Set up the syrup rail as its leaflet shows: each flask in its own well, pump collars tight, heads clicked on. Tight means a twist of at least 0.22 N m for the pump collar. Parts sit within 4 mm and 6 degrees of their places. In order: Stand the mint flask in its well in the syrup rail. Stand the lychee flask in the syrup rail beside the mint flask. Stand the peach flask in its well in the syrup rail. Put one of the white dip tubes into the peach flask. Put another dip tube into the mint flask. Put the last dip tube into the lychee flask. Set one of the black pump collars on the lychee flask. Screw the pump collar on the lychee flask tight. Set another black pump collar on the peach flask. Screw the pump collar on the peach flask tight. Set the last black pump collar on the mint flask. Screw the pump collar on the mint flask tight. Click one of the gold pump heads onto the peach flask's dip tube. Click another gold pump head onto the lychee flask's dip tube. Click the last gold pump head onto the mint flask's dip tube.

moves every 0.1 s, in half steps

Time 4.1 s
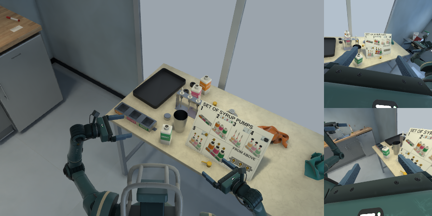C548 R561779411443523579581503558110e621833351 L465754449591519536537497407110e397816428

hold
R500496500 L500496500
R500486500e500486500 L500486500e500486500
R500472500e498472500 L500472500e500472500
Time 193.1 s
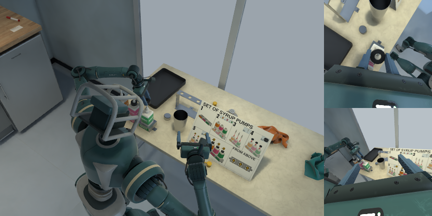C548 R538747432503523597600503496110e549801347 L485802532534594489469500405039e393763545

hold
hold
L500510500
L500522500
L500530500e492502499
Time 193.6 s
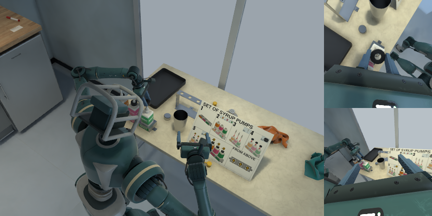C548 R538747432503523597600503496110e549801347 L485805531533594489469500405039e392764545

L498532501
L500534500
L499538498
L499534498
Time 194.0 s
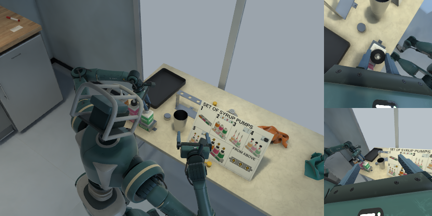C548 R538747432503523597600503496110e549801348 L485812531533594489469500405039e392765545

L500526500
L498520501
L500516500
L500510500
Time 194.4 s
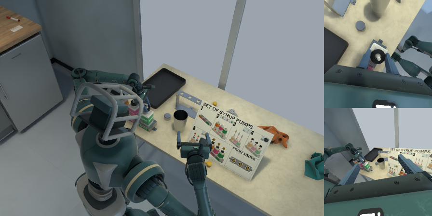C548 R538747432503523597600503496110e549801348 L485817531534593489469500405039e391766544

hold
hold
L500500500
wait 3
L501500502500500500513
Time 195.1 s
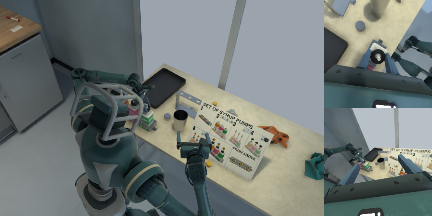C548 R538747432503523597600503496110e549801348 L485817531534594489469500405039e391766544

hold
L500500500
hold
hold
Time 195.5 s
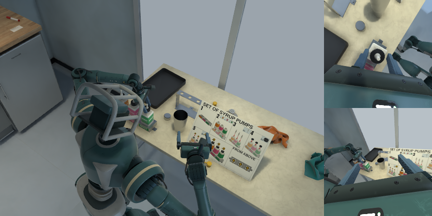C548 R538747432503523597600503496110e549801348 L485817531534594489469500405052e391766544

L498504501503500510500
L498508501507500522500
L498506501511500530500
L496504501509500531500
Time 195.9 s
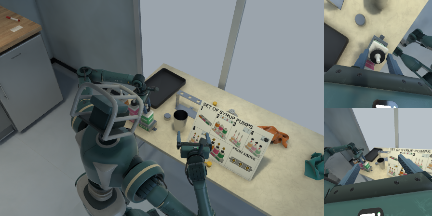C548 R538747432503523597600503496110e549801347 L485818532521598493469500405052e399765546

L496504501509500531500
L496504501509498531500
L498502501506464521500
L500502500502418509500
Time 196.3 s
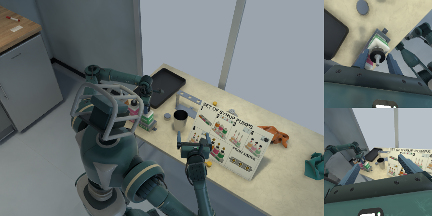C548 R538747432503523597600503496110e549801347 L484819532501600500488500401052e410764548

L500500500501394502500e507492499
L500500500501390502500
L500500500500388500500
L500500500500388500500
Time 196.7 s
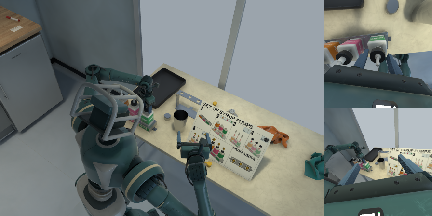C548 R538747432503523597600503496110e549801347 L484819532500600500564500423052e410763548

L500500500501388502500
L500500500501388502500e500494500
L500500500500388500500
L500500500500388500500
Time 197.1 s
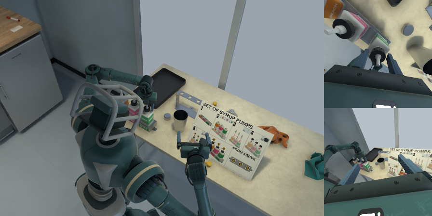C548 R538747432503523597600503496110e549801347 L484819532500600500599500485052e410762548

L500500500501388502500
L500500500501388502500
L500500500501388502500e500494500
L500500500501390502500
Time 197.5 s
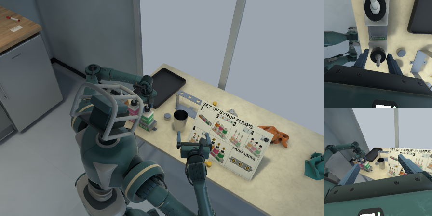C548 R538747432503523597600503496110e549801347 L484819532499600500578501562052e410762548

L502500499502424499500
hold
L500500500500494500500
L498500501498500501481
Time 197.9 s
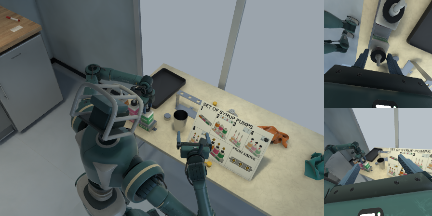C548 R538747432503523597600503496110e549801348 L484819532500600500553500585052e410762548

hold
hold
hold
hold
hold
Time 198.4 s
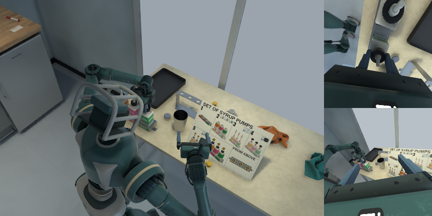C548 R538747432503523597600503496110e549801348 L484819532500600499553501585039e410762548

L500500500500546500493
L500500500499592498504
L500500500499610498500e500500500
L500500500500612497500
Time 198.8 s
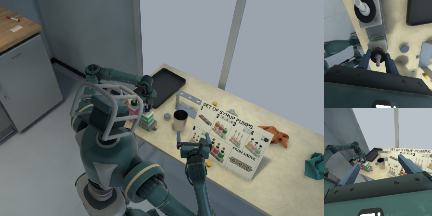C548 R538747432503523597600503496110e549801348 L484819532500600499593501537039e410762548

L502500499500612497500
L502500499499612498500
L502500499499612498500e500500500
L500500500498612497500
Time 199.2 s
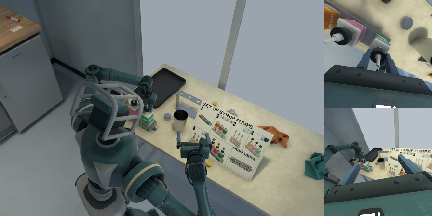C548 R538747432503523597600503496110e548801348 L484819532500600500590500457039e410763548

L500500500496612498500
L502500499497612500500e500498500
L502500499497612500500
L500500497496612498500
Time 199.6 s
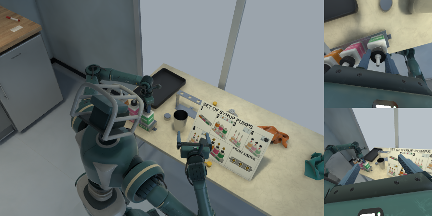C548 R538747432503523597600503496110e549801347 L484819532499600500529500404039e411763548

L499500498496614498500
L499500498497612500500
L499502498497612500500e500500500
L499502498497612500500
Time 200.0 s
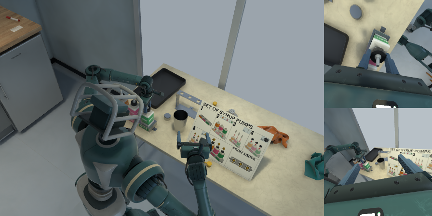C548 R538747432503523597600503496110e549801348 L484819532500600500449500414039e410764548

L499500498497612500500
L499500498497612502500
L497500500497612502500e500496500
L497500500497612502500
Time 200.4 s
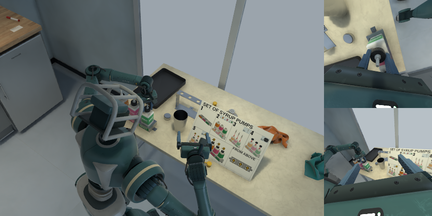C548 R538747432503523597600503496110e549801348 L484819532500600500402500479039e410764548

L497500500498612501500
L499502498498614501500
L500502500498612501500
L500500500498612501500e503496500
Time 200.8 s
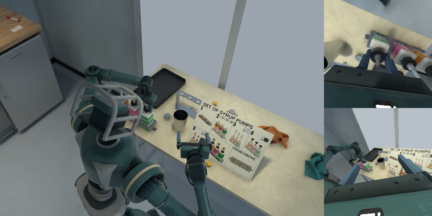C548 R538747432503523597600503496110e549801347 L484819532500600500413500549039e410765548

L498500501498612501500
L498500501500612500500
L498502501500612500500
L500500500500606500500
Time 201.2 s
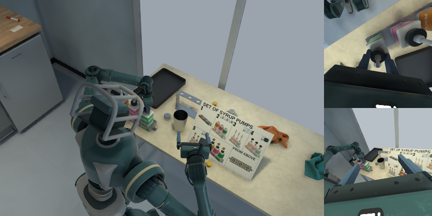C548 R538747432503523597600503496110e549801347 L484819532500600499477501597039e410765548

L500500500500568500500
hold
hold
hold
L500500500501500502510
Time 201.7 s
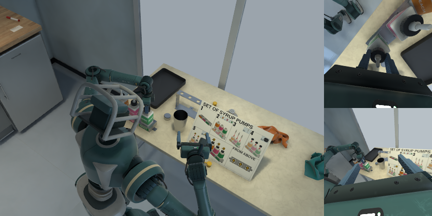C548 R538747432503523597600503496110e549801347 L484819532500600499506501600039e410765548

hold
hold
hold
L500500500500476500500e497492500
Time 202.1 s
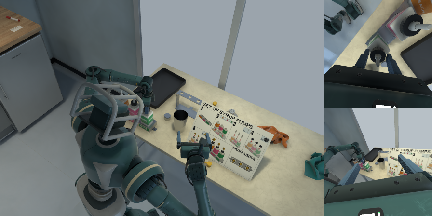C548 R538747432503523597600503496110e549801347 L484819532499600500507500600049e411765548

L500500500500432500500
L500500500501400502500
L498500501501390502500
L500500500501390502500
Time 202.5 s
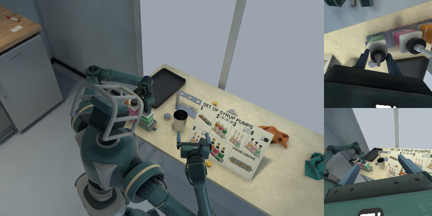C548 R538747432503523597600503496110e549801347 L484820532499600500446500584049e411765548

L500500500501390502500e500494500
L500500500501388502500
L501500502500388500500
L500500500500390500500
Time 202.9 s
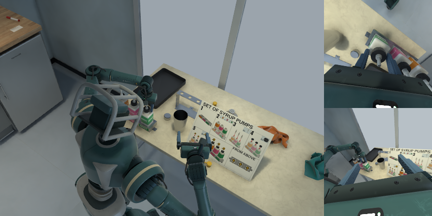C548 R538747432503523597600503496110e549801348 L484820532499600499402500518049e410764548

L500500500501390502500
L500500500501390502500e497494500
L500500500501388502500
L500500500501388502500
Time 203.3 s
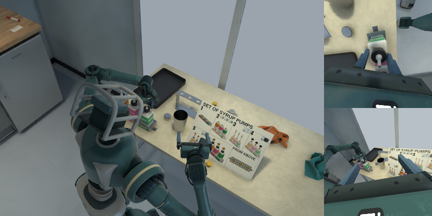C548 R538747432503523597600503496110e549801347 L484820532500600499414499450049e410764548

L502500499501390502500
L500500500501390502500
L500500500501388502500e497492500
L500500500501388502500
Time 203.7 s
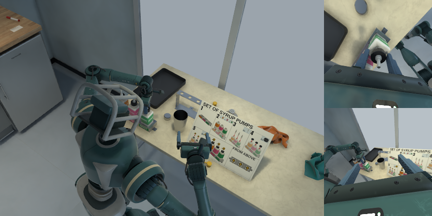C548 R538747432503523597600503496110e549801347 L484820532500600499488499401049e410764548

L502498499501390502500
L500500500501390502500
L500502500501388502500
L500500500500388500500
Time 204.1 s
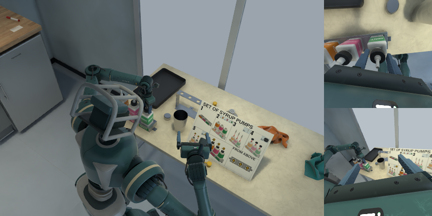C548 R538747432503523597600503496110e549801347 L484820532500600499565499424049e410764548

L500500500503390500500e500494500
L500500500501390502500
L500500500501388502500
L498500501501388502500
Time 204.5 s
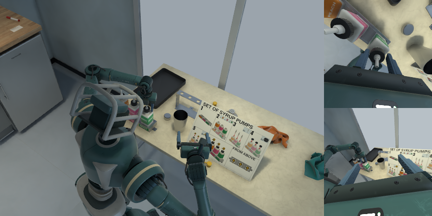C548 R538747432503523597600503496110e548801348 L484820532500600500600499495049e410763548

L500500500501390502500e500494500
L500500500501388502500
L500500500501388502500
L500500500500408500500
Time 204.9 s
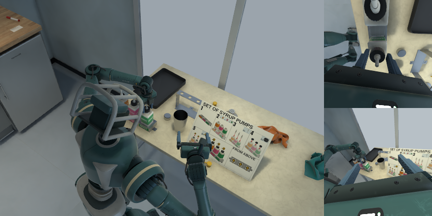C548 R538747432503523597600503496110e549801348 L484820532500600500572500570049e410762548

L500500500500440500500
L498500501501470502500
L500500500501488502500
L500500500
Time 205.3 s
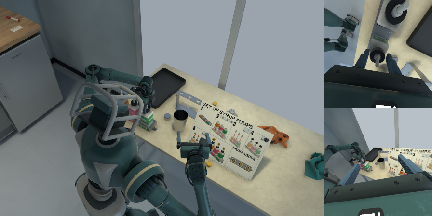C548 R538747432503523597600503496110e549801348 L484820532499600501548500588049e411763548

hold
L500500500500502500484
L500500500
hold
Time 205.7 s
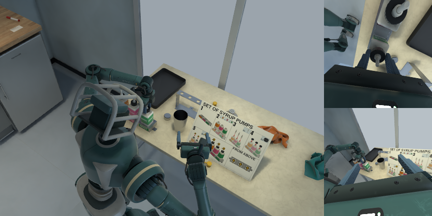C548 R538747432503523597600503496110e549801348 L484819532499600501549500587039e411763548

hold
hold
L500500500500500500494
L500500500500524500500
L500500500499568498500e497498500
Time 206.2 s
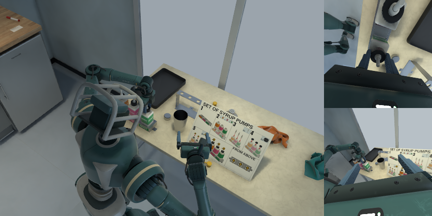C548 R538747432503523597600503496110e549801348 L484820532500600501560500580038e411763548

L500500500499602498500
L500500500500612500500
L500502500500612500500
L500500500500612500500e497494500
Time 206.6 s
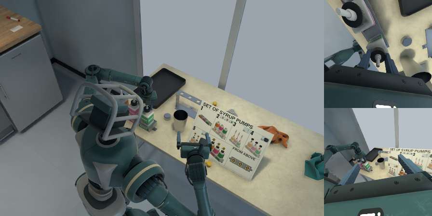C548 R538747432503523597600503496110e548801348 L484820532501600501599499511038e410763548

L498500501500612500500
L500500500498614501500
L500500500498614501500
L499502498500614500500
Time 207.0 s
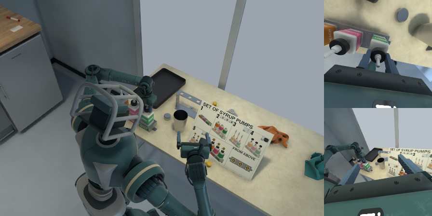C548 R538747432503523597600503496110e549801348 L484820532501600500575499434038e410763548

L499502498500612500500
L499500498498612501500e500496500
L500500500498612501500
L500500500498614501500
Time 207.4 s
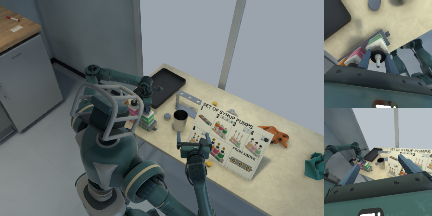C548 R538747432503523597600503496110e549801347 L484820532501600500502500400038e410763548

L498500501498614501500
L497500500500612500500
L497500500500612500500e500498500
L500502500498614501500
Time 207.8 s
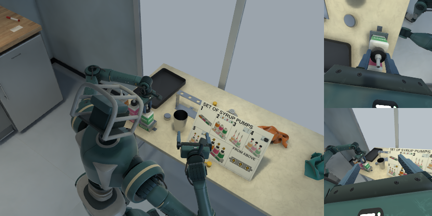C548 R538747432503523597600503496110e549801347 L484820532501600500427500431038e410764548

L500502500498614501500
L500500500498612501500
L500500500498612501500e503496500
L500500500498614501500
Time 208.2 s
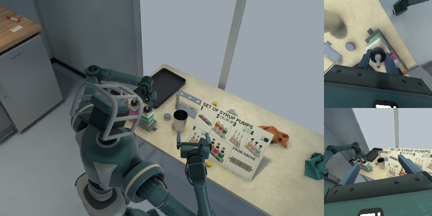C548 R538747432503523597600503496110e549801348 L484820532500600499400500497038e410764548

L497500500500614500500
L497500500500614500500
L498500501498612501500
L500500500498612501500e503498500
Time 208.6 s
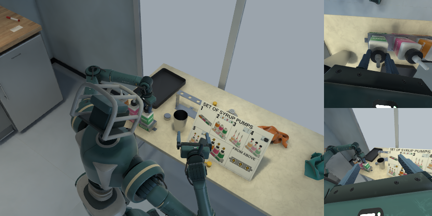C548 R538747432503523597600503496110e549801348 L484820532500600500438500579038e410765548

L500500500500614500500
L500500500500614500500
L500500500500588500500
L500500500501544502500
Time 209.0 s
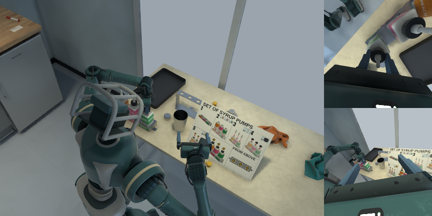C548 R538747432503523597600503496110e548801348 L484820532500600500504500600038e410765548

hold
hold
L498500501
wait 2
L497500502
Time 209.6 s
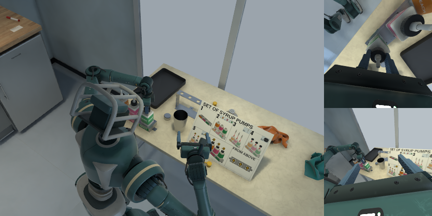C548 R538747432503523597600503496110e548801348 L484820532500600501505499600038e410765548

hold
hold
hold
L500500500500500503510
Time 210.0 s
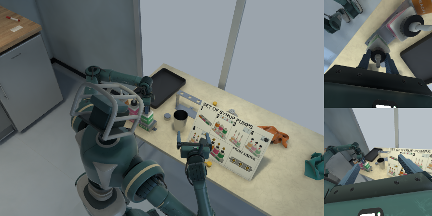C548 R538747432503523597600503496110e548801348 L484820532500600501505499600038e410765548

hold
hold
L500500500500500500500
L500500500500476500500e497492500
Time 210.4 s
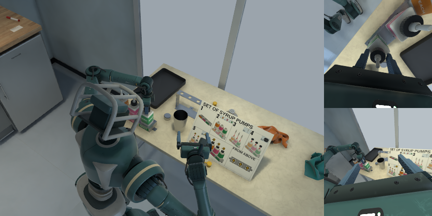C548 R538747432503523597600503496110e548801348 L484820532499600500503500600048e410765548

L500500500500432500500
L500498500502400499500
L500500500502390499500
L500500500500390500500
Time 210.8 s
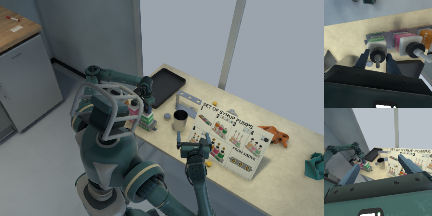C548 R538747432503523597600503496110e549801348 L484820532500600500437500578048e410765548

L500500500500390500500e497494500
L502500499500390500500
L502500499502388499500
L500500500502388499500
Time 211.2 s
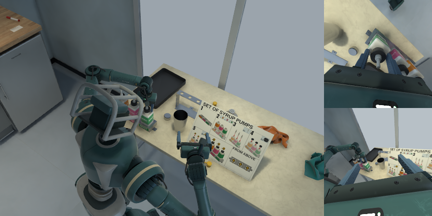C548 R538747432503523597600503496110e549801347 L484820532500600500400500507048e410764548

L500500500499390498500
L500500500499390498500
L500500500500390500500e497494500
L500500500500390500500
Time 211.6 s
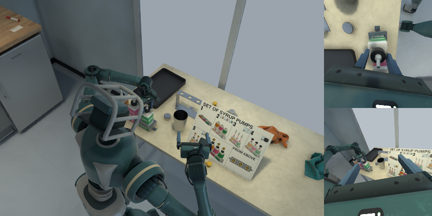C548 R538747432503523597600503496110e549801347 L484820532501600500426501433048e409764548

L500500500502390499500
L500500500502388499500
L500500500500390500500
L500500500500390500500e503496500
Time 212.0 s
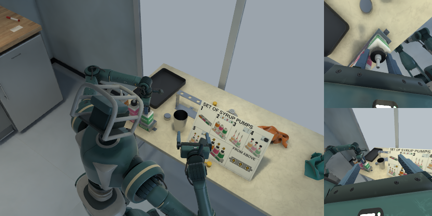C548 R538747432503523597600503496110e549801347 L484820532502600501499501400048e409764548

L500500500500390500500
L500500500500390500500
L498502501500388500500
L500500500500388500500e504492499
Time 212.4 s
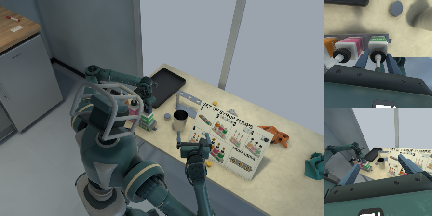C548 R538747432503523597600503496110e548801348 L484820532501600501572500431048e410764548

L500500500500390500500
L500498500500390500500
L500500500500390500500
L500500500501390502500
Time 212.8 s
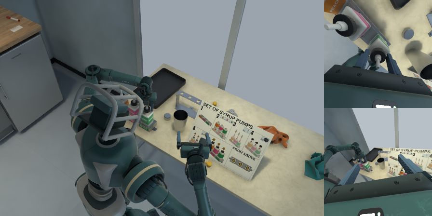C548 R538747432503523597600503496110e549801347 L484820532500600501600500495048e410764548

L500500500501390502500
L500500500502388499500e500496500
L500500500502388499500
L499500498500408500500
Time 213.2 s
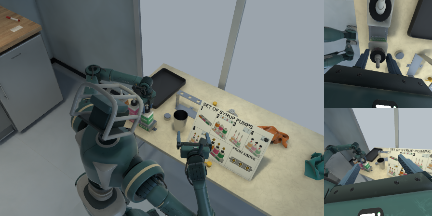C548 R538747432503523597600503496110e548801348 L484820532499600501566499575048e410763548

L500500497498440501500
L500500497498470501500
hold
L500500500500498500500
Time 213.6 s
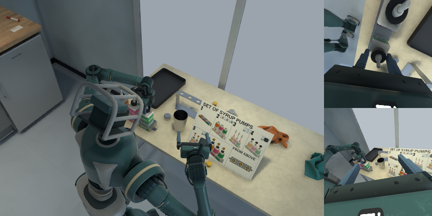C548 R538747432503523597600503496110e548801348 L484820532499600500549500587048e411764548

L500500500
L500500500500500500484
hold
hold
